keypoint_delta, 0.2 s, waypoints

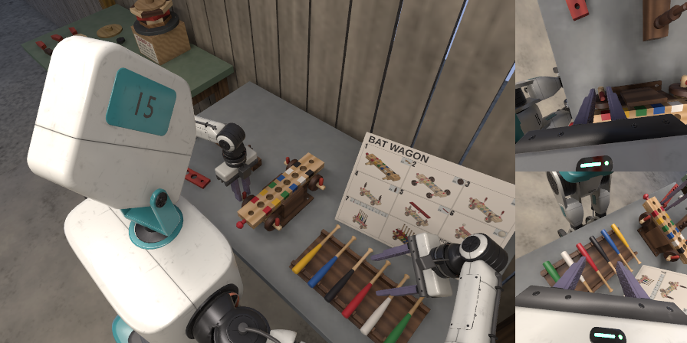R 234 836 349, -53 82 21, 2 -24 97, 73. L -126 895 666, 0 100 0, 72 0 70, 26. Base. Camera 987, -7 76 64, 100 9 0

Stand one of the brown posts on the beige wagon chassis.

L500495500 B500500500
